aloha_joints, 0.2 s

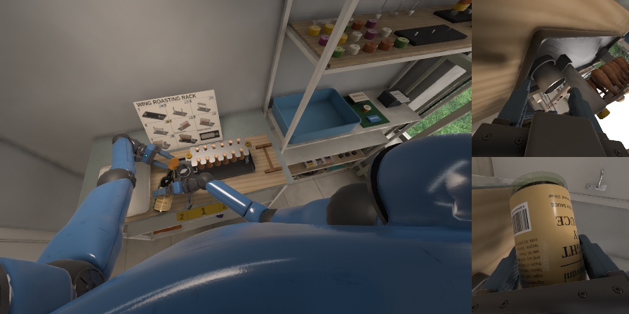R joints -43 6 84 61 -44 3, 392 260 106, 11 93 -34, -27 36 89, 80. L joints 18 46 27 39 -111 -10, 556 231 96, -35 -72 -59, 26 -69 68, 60. Torso joints 765. Base. Head -14 60. Camera 96 -15 824, 48 -12 -87, -24 -97 0
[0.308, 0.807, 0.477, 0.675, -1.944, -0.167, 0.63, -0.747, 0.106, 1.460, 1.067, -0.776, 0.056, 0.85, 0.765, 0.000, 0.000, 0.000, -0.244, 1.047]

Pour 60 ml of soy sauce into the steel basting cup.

[0.307, 0.801, 0.489, 0.677, -1.948, -0.162, 0.63, -0.741, 0.108, 1.440, 1.109, -0.779, 0.044, 0.75, 0.765, 0.000, 0.000, 0.000, -0.244, 1.047]
